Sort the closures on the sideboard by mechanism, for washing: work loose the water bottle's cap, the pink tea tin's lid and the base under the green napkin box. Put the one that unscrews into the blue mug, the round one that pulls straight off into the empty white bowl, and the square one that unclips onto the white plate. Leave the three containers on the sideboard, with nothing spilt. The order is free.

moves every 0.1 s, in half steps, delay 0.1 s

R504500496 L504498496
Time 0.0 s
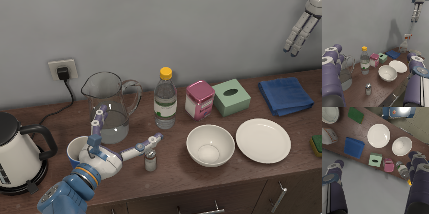C550 R600650438500600500423500436126t500425646i512574647m488574647e647599365 L486665376548507587587500451126t500575645i512426647m488426647e493610266

R504506500500504500500
R498520506500506502500
R491544519498514502500
R486568531496522502500
R478590543494532502500
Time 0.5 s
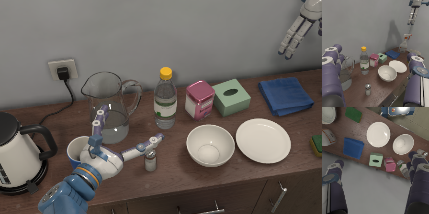C550 R598656441499600499419499442126t500425646i512574647m488574647e646600368 L486665376548507587588500452126t500575645i512426647m488426647e494610266

R477602549492538504500
R475608549492546506500
R477608549492554506500
R477608549492562506500
R477606547490568509500
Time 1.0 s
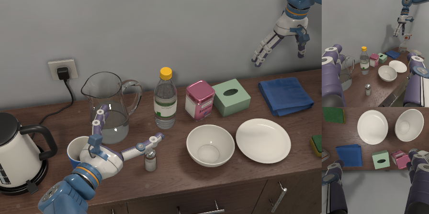C550 R591683454494600493403493478126t500425646i512574647m488574647e638609383 L486665377548507587588500452126t500575645i512426647m488426647e494610266

R477608547488574509500 L500498494
R479606547488578509500
R477610549488582509500
R477608547490580509500
R476608545490580509500
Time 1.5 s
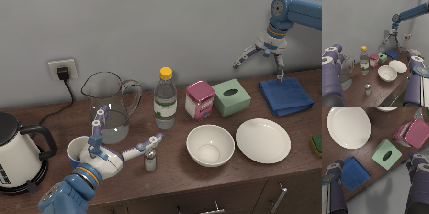C550 R583711468482598490411488544126t500425646i512574647m488574647e629626398 L486665376548507587588500452126t500575645i512426647m488426647e494610266

R476608543488578509500
R478602535488570509500
R483588521490556507500
R489566511494540504500
R496536500496524502500
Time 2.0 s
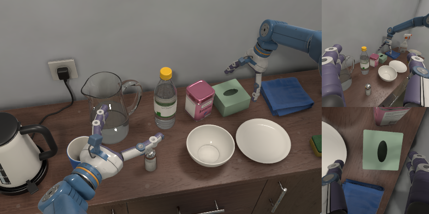C550 R576738479472596493452492587126t500425646i512574647m488574647e620648407 L486665377548507587588500452126t500575645i512426647m488426647e494610266

R502514494498512502500
hold
hold
hold
hold
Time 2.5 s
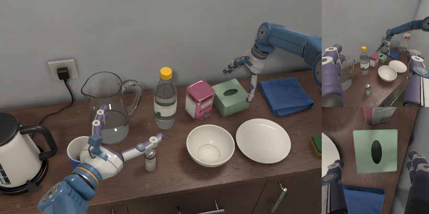C550 R575740482469595496458491590126t500425646i512574647m488574647e618654408 L486665376548507587588500452126t500575645i512426647m488426647e494610266

hold
hold
R513508473
hold
R512508471
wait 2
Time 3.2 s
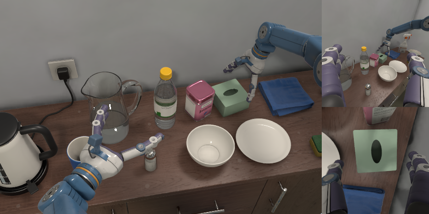C550 R575740482469595496458491590126t500425646i512574647m488574647e618653408 L486665376548507587588500452126t500575645i512426647m488426647e494610266

R507518474
R502530472
R498548470
R496558468
R496560468
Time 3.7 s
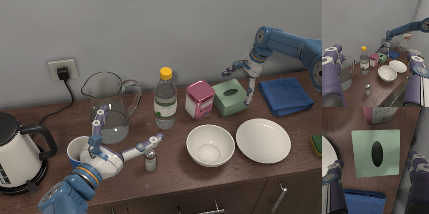C550 R573745481470595496458491590126t500425646i512574647m488574647e617655409 L486665376548507587588500452126t500575645i512426647m488426647e494610266

R496554468496500498500
R500544470
R504532470
R510520469
hold
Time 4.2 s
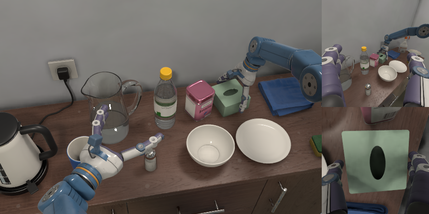C550 R570754481470595495458491590126t500425646i512574647m488574647e613665409 L486665376548507587588500452126t500575645i512426647m488426647e494610266

R512508467
hold
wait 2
Rt500505500i500495500m500495500
hold
Ri500496500m500496500
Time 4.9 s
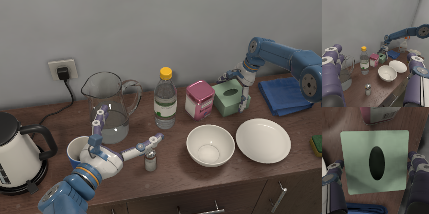C550 R570754481470595496458491590126t500428646i512571647m488571647e613665409 L486665376548507587588500452126t500575645i512426647m488426647e494610266

Rt500504500i500496500m500496500
Ri500496500m500496500
Rt500503500i500496500m500496500
Rt500503500i500496500m500496500
Ri500496500m500496500
Rt500503500i500496500
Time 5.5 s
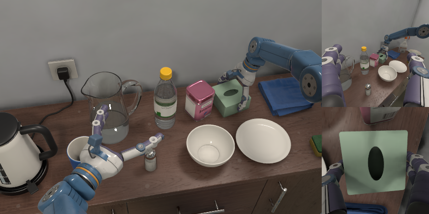C550 R570754481470595496458491590113t500434646i512564647m488564647e613665409 L486665376548507587588500452126t500575645i512426647m488426647e494610266

Rt500499500i500501500m500501500
Rt500515503i500490502m500490502
Rt500530502i500478502m500478502
Rt500541500i500469501m500469501
Ri500469501m500469501
R514508467t500541498i500467500m500468500 L502504498500500500500
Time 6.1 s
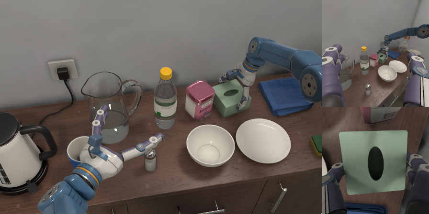C550 R570754481470595495458491590107t500437646i512562647m488561647e613665409 L486665376548507587588500452126t500575645i512426647m488426647e494610266

R514502467t500540498 L508514506502502498500
R514486467494504498500 L517536519506506496500
R518468467490506501500 L528558533510512493500
R524446463484510505500 L539580546512518491500
R534428454474518507500 L545592556513520489500
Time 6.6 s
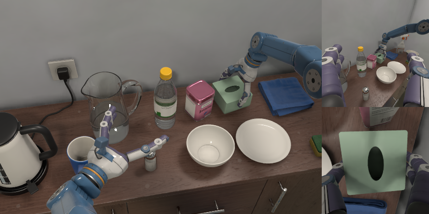C550 R571747481468595495460491591107t500437646i512561647m488561647e614661409 L490674382554501584584499446126t500575645i512426647m488426647e493613278

R535414446465528512500 L549598557515520489500
R533406434455536516500 L551600557515520489500
R518406421447540519500 L553600555513520489500
R499420410441542519500 L551596553512516491500
R475438401437542517500 L551598553510510493500
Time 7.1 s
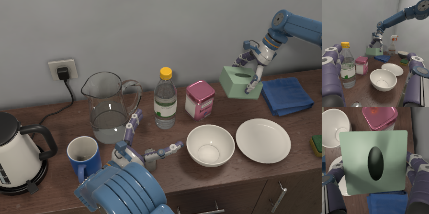C550 R574722472451585479487517598107t500437646i512561647m488561647e626645407 L503699397568486572572499431126t500575645i512426647m488426647e495637313

R454456396433542516500 L551598553506506496500
R436474399433542516500 L547586548504504496500
R427488410435542514500 L538568536502502498500
R419500414435540512500 L527546523
R411510417433538512500 L515524511
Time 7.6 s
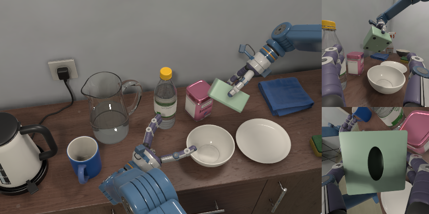C550 R558714448429558460514567573107t500437646i512561647m488561647e631636404 L514721410572479566568500426126t500575645i512426647m488426647e502665328

R414516423433536512500 L506508504
R422520432438532509500 L502502498
R437516447450526509500
R460512464466518506500
R481506479480510503500
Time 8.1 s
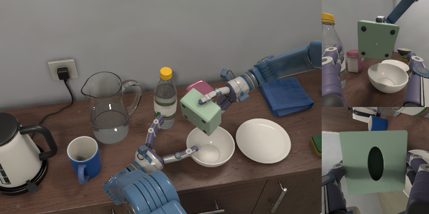C550 R537717432415531458521594526107t500437646i512561647m488561647e620639404 L515724412571480567568500427126t500575645i512426647m488426647e503669329

hold
hold
hold
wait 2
L506494494
R504498498
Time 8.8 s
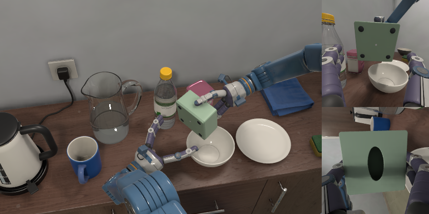C550 R535717430413528458521596520107t500437646i512561647m488561647e618640404 L515724412571480567568500427126t500575645i512426647m488426647e503669329

hold
hold
hold
L510494499t500499500i500501500m500501500
L518492505502500500500
L529488514
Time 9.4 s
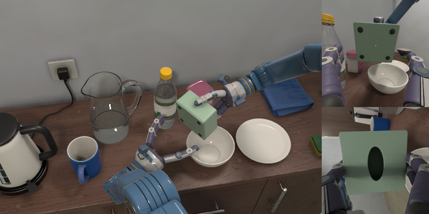C550 R535717430413528458521596520107t500437646i512561647m488561647e617640404 L516723412571480567568500427126t500575646i512427647m488427647e503669329

L537486524502500498500
L540484528
L537486524
L529488518
L523490511
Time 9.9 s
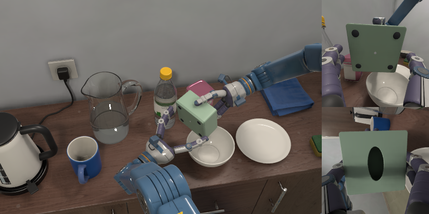C550 R535717430413528458521596520107t500437646i512561647m488561647e617640404 L524721419571479567568500427126t500574646i512427647m488427647e509668332

L514494503
L510494499
hold
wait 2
Lt500495500i500505500m500505500
hold
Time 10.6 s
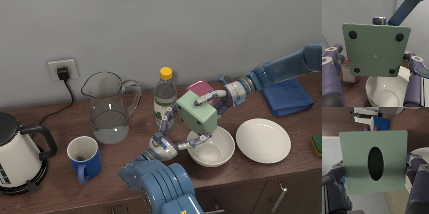C550 R535717430413528458521596520107t500437646i512561647m488561647e617640404 L525720421571479567569500427126t500574646i512427647m488427647e511668333

Lt500495500i500505500m500505500
Lt500496500i500504500m500504500
Li500504500m500504500
Lt500497500i500504500m500504500
Lt500498500i500504500m500504500
Lt500497500i500504500m500504500
Lt500488503i500509502m500509502
Lt500472503i500521503m500521503
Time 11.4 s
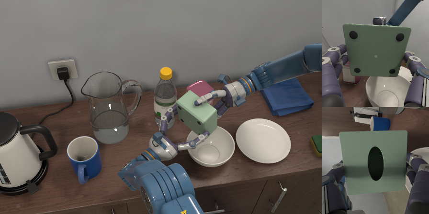C550 R535717430413528458521596520107t500437646i512561647m488561647e617640404 L525720421571479567569500427111t500566646i512437647m488437647e511668333

Lt500459500i500531502m500531502
hold
L506496494t500459498i500532500m500532500
L504496492t500460498
L501498490i500533500m500533500
L497498488
L493500482
